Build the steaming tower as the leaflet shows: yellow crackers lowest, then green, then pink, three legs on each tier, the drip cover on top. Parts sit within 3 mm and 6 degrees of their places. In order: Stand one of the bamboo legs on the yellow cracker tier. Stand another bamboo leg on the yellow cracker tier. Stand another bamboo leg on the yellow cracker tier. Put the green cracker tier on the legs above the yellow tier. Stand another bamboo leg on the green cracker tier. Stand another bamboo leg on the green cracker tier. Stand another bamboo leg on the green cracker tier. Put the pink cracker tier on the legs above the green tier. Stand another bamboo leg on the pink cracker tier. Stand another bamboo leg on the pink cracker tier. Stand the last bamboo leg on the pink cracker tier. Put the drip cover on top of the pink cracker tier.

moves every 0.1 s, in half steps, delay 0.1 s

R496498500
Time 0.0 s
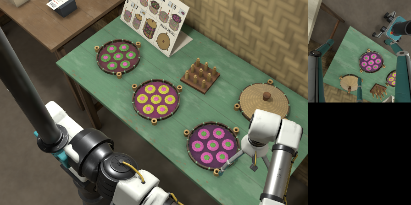C557 R564793370500600500426500567175t500404700i583548700m417548700e539733286

R498504504500498500500t500506500i495497500m505497500
R503514512500494500500i497498500m503498500
R509528523500490500500t500512504i484491505m516491505
R516544535500486500500t500501500i499499500m501499500
R521560549500480500500t500504499i496498499m504498499
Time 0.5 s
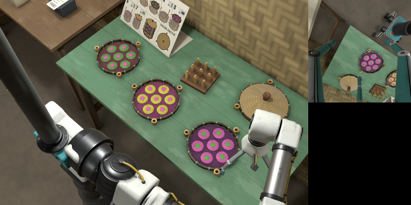C557 R566796372500600500424500565158t500414702i573542702m427542702e541735289

R528572558500476498500t500505498i497499497m503499497
R528582564500472498500t500509499i493496498m507496498
R530586566500470498500t500511499i491495499m509495499
R532588568502470498500t500511500i490494500m510494500
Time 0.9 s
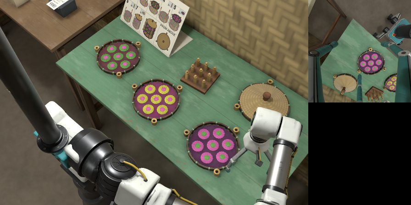C557 R571810383500600499415500552142t500423700i567539699m433539699e545741298

R532588568502470498500t500512500i489494500m511494500
R532590568502470498500t500513500i489494500m511494500
R532590568500470498500t500512500i490494500m510494500
R532588568500470498500t500512500i489493500m511493500
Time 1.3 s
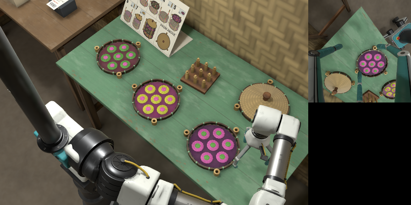C557 R576822392500600500408500539114t500437699i555532699m446532699e548749309

R530586566500472498500t500512500i489494500m511493500
R528580560502476498500t500512500i489494500m511494500
R525570555502484498500t500512500i489494500m511494500
R519556543502490498500t500512500i490494500m510494500
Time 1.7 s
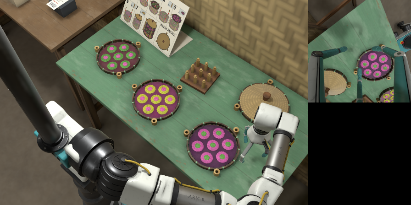C557 R582837403499600499403500525082t500453700i541524699m459524699e550756321

R514540531t500512500i490494500m510494500
R507524520t500512500i490494500m510494500
Rt500512500i490494500m510494500
R498502504t500512500i490494500m510494500
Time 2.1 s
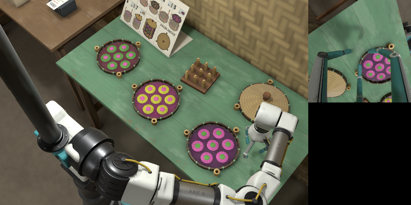C557 R584844408500600500402500522052t500469700i528517699m472516699e550759326

Rt500506498i492495498m508496498
Rt500517495i479488493m521488493
Rt500502500i499499500m501499500
Rt500505499i494496499m506496499
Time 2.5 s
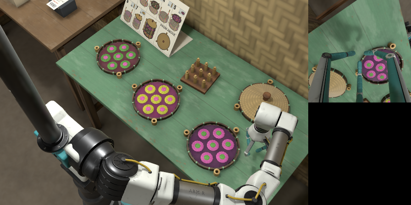C557 R585844408500600500402500522014t500485696i511506695m489506695e550759326

Rt500493503i508505504m492505504
R496494500
R494492500
hold
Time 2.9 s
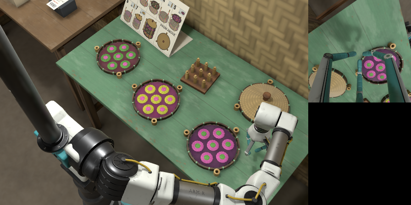C557 R584844408500600500402500522028t500479699i517510699m483510699e550759326

hold
hold
hold
B502502503
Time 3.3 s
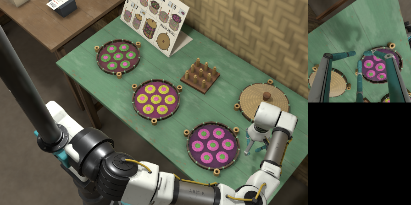C557 R584843408500600500402500522029t500479699i518511699m482510699e550759326

B507510513
B514523527
B522536541
R489494513 B528545552
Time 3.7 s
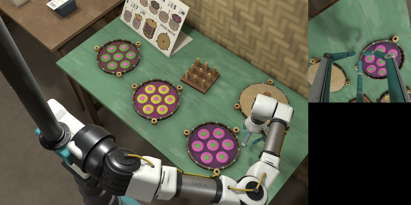C557 R578844434500600501401500513029t500479699i518511699m482510699e550759345

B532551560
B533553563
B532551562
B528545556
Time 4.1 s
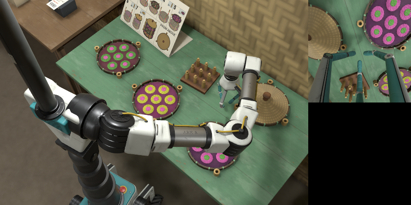C557 R554843487500600500400500495029t500479699i518511699m482511699e544759393

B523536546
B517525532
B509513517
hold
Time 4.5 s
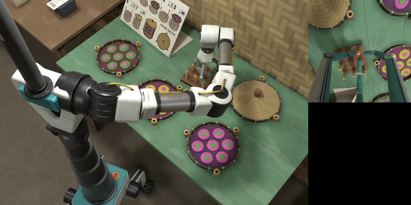C557 R541843508501600500401501487029t500479699i518511699m482511699e538759418

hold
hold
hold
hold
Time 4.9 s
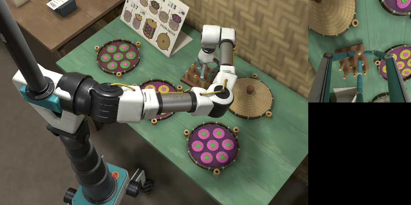C557 R544844506500600500401500487029t500479699i518511699m482511699e538759417

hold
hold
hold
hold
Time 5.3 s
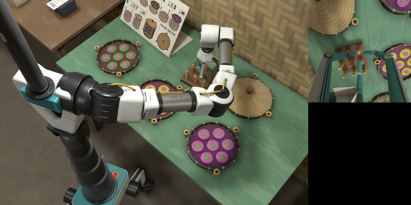C557 R542843507500600500401500487029t500479699i518511699m482511699e538759418

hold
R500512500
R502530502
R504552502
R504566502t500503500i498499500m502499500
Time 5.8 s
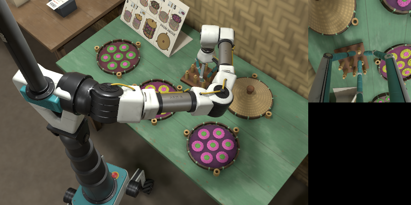C557 R543847507500600500401500487029t500479699i518511699m482511699e537760419

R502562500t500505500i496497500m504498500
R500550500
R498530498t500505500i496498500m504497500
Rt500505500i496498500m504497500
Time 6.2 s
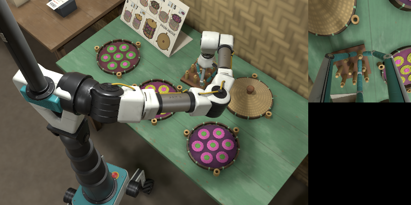C557 R543856507500600500401500487020t500484699i514508699m486509699e536764420

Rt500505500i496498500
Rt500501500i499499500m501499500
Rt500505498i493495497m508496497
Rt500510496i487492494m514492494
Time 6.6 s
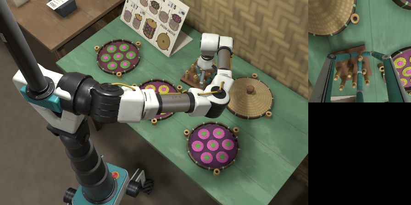C557 R543857507500600500401500487015t500487700i512507700m487507700e536764420

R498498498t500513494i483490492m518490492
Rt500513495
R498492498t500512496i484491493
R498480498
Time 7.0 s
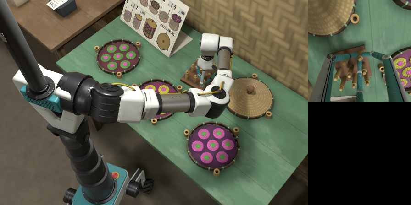C557 R543857507500600500401500487013t500489698i511507699m488507699e536764420

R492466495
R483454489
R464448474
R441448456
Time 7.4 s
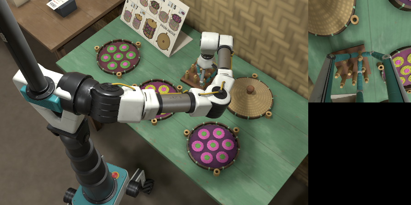C557 R542852506500600500401500487013t500488699i511507699m489507699e537762418

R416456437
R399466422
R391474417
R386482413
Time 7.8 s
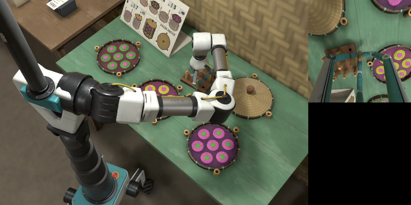C557 R527846495501600501401501487013t500488699i511507699m489507699e539758407

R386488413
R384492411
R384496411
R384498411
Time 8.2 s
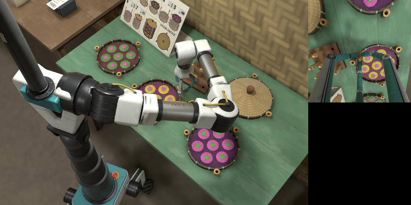C557 R512844483501600501401501487013t500488699i511507699m489507699e540757399

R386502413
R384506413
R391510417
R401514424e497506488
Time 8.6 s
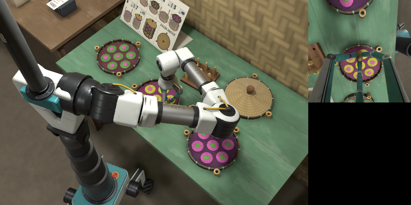C557 R494845470501600501401501487013t500488699i511507699m489507699e540757395

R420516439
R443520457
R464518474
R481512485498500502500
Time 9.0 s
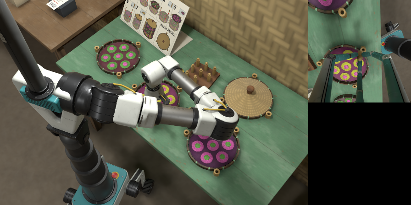C557 R482848460501600501401501487013t500488699i511507699m489507699e539760395

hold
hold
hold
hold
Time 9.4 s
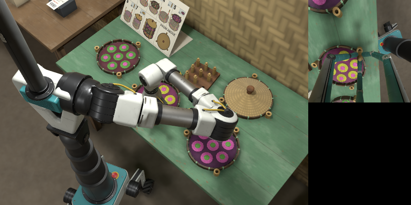C557 R480850459500600500401500487013t500488699i511507699m489507699e539760395

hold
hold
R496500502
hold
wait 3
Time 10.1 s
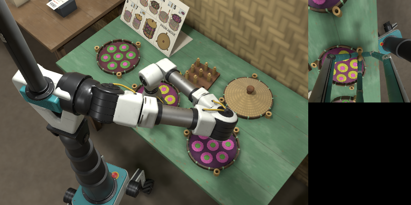C557 R480850459500600500401500487013t500488699i511507699m489507699e539760396

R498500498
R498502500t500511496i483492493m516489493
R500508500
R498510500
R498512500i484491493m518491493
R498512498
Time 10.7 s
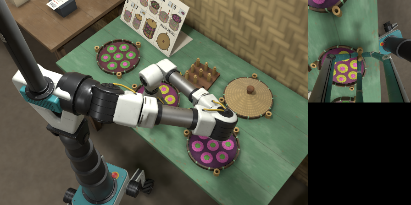C557 R480851459500600500401500487013t500488698i510508698m487505699e539761396

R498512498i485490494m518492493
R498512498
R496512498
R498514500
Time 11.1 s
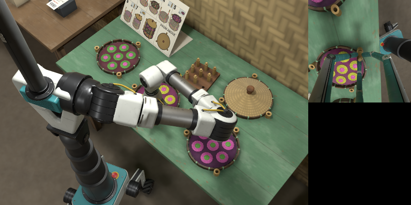C557 R480854459500600500401500487013t500488698i511507699m488506699e539762396

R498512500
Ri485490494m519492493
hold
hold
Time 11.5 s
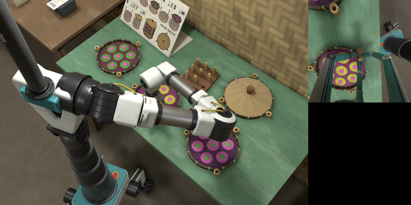C557 R480855459500600500401500487013t500489698i511507699m488506699e538762396

R496496498t500505498i492495497m509496497
R496494498t500499500i499500500m500499500
R498492498i501501500m499500500
R498490500t500499500i501501500m499501500
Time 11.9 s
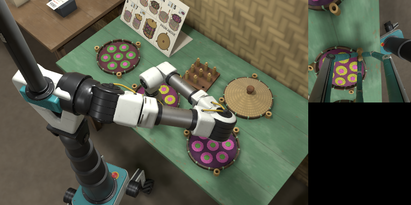C557 R480855459500600500401500487016t500487699i512508699m486506699e538762396

R498484500t500498500i502501500m499501500
R498476500t500497500i502501500m498501500
R498456500t500495500i504502500m496503500
R500436502t500495501i504501500
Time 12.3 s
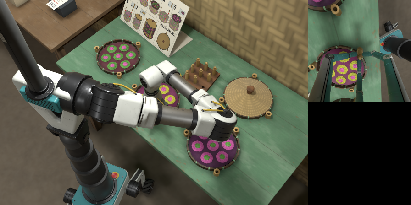C557 R481851459500600500401500487024t500482699i515510699m483509699e539761395

R513418517i503501500
R530412536
R556424561t500499500i501500500
R575442581500500498500
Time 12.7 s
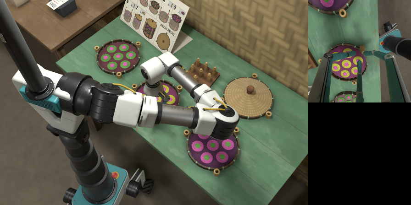C557 R486838466500600500401500487029t500480699i518510699m482510699e540757396

R590464597
R595482604e502494536
R597498608
R597506606
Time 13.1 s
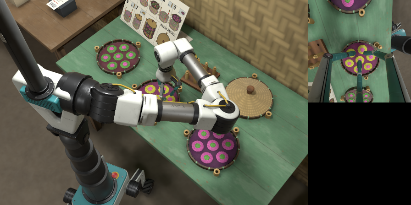C557 R502835482500600500401500487029t500479699i518510699m482510699e540756402

R599514606
R599520606
R597526604
R595530602
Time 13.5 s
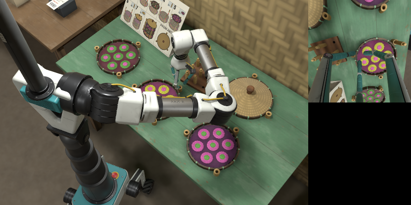C557 R516839497500600499401499487029t500479699i518510699m482510699e539759412

R588530595
R578530585
R560526566
R543520547
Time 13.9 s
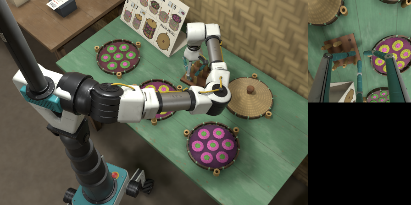C557 R531844513499600499401499487029t500479699i518510699m482510699e536762423

R524512525
R511504511
hold
hold
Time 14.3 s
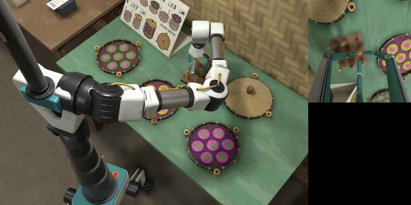C557 R533846515500600500401500487029t500479699i518510699m482510699e535762426

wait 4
R496496498
hold
hold
hold
R498510498
R498524498
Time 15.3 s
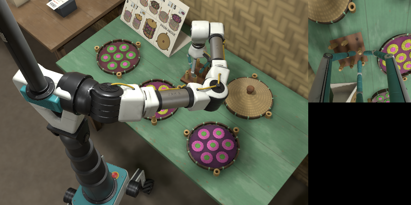C557 R533846515500600500401500487029t500479699i518510699m482510699e535762426

R498544498
R498554498t500503500i498499500m502499500
R498552496t500505500i496498500m504498500
R496542498m504498500
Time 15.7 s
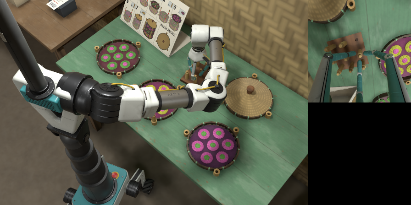C557 R533854515500600500401500487024t500482699i516509699m484509699e533765427

R496524498t500505500i496498500m504498500
Rt500505500i496498500m504498500
Rt500505500i496498500m504498500
Rt500500499i501500500m501500500
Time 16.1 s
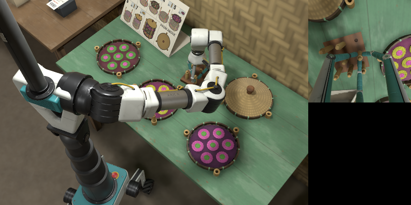C557 R533857515500600500401500487016t500487700i512508700m487508700e533767427

Rt500505498i494496498m507496497
Rt500510496i488492495m513492494
Rt500514496i482490493m517490493
hold
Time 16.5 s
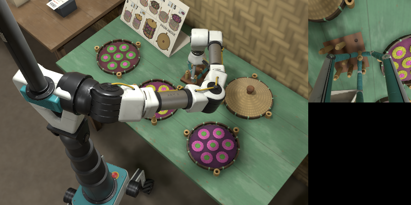C557 R533857515500600500401500487013t500488699i512507699m489507699e533767427

R498490500t500513496
R498480500
R494466498
R486452493
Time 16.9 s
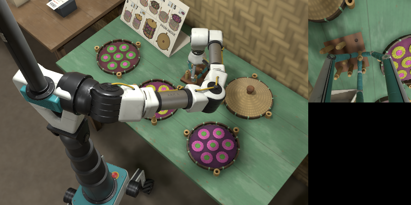C557 R533855515500600500401500487013t500489699i511507699m489507699e533766427

R463446484
R432446474
R410458466
R401478462
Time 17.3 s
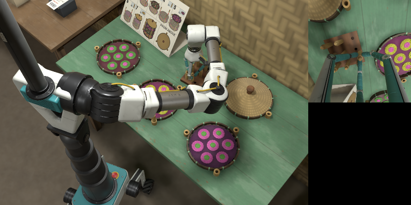C557 R523847511501600501401501487013t500489699i511507699m489507699e535764423

R414498465
R438514474
R463518484
R482514493
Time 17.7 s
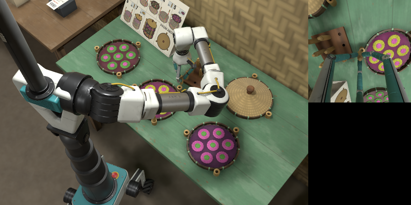C557 R514849507501600500401501487013t500489699i511507699m489507699e535765421

R492506497500498502500
hold
R498498498
hold
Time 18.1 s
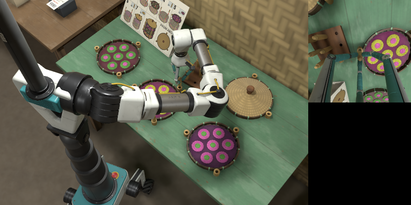C557 R513849507500600500401500487013t500489699i511507699m489507699e535765421

hold
R496502498
R496506496t500512496i483490493m515489494
R496508496
R498510496
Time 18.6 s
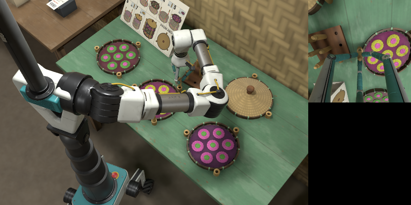C557 R513851507500600500401500487013t500489699i511507699m488507699e535766421

R498510498
R498510498
R498508500
R498508498
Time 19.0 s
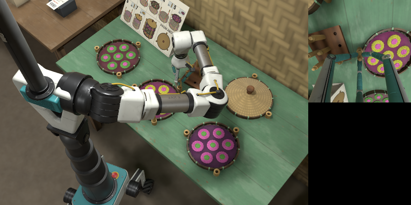C557 R513853507500600500401500487013t500489699i511507699m488507699e534767421

R496510498
R496510498
R496510500
R498508500i484489493m517490493
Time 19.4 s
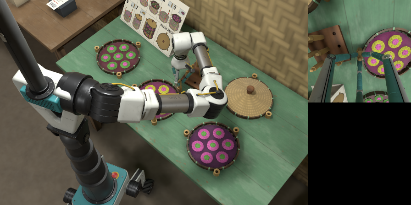C557 R513855507500600500401500487013t500489699i511507699m488507699e534767421

R498506498
hold
hold
hold
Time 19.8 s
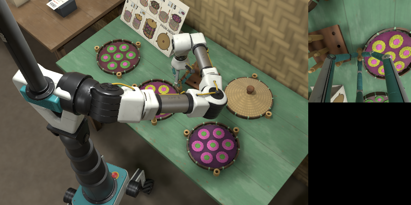C557 R513855507500600500401500487013t500488699i511507699m488507699e534768421

R498496498t500506498i492495497m508495497
R498494498t500500501i500500501m500500501
R498492500t500499500i501500500m499500500
R498490500t500499500i501501500m499501500
R498488500t500498499i501501499m499501499
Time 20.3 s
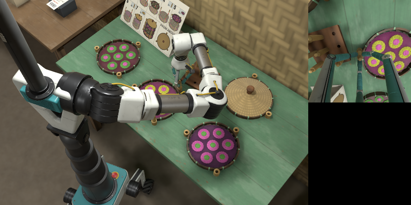C557 R513855507500600500401500487017t500487699i513508700m487508700e534767421

R496482498t500497499i502501499m498501499
R498468498t500494500i505502500m495502500
R498454500500498500500m496502500
R502446508500486500500t500496501
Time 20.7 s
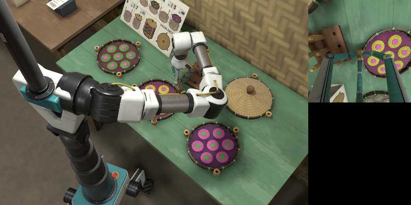C557 R513851507500600500401500487027t500481699i517510699m483510699e535766421

R507446516500472500500
R514456527500462498500
R520468537500456498500
R525482545500454500500
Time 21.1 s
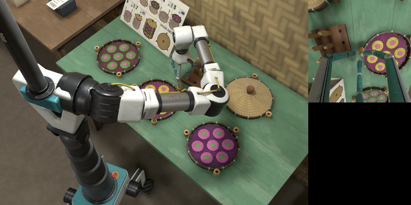C557 R515844509500600500404500473029t500479700i518510699m482510699e535763424

R529492548500454500500
R529502548500454500500
R529506546500456498500
R523510543500466498500
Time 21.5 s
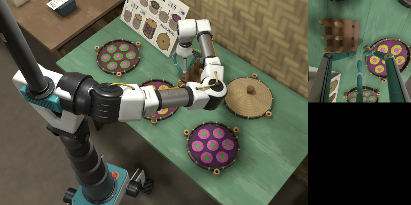C557 R520843517499600500414499449029t500479700i518510699m482510699e533763430

R518512535
R511508523
hold
hold
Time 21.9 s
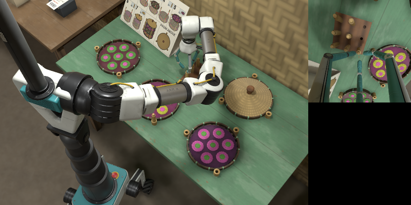C557 R523845523500600499421500439029t500479700i518510699m482510699e531763434

R498498498502500500500
hold
hold
hold
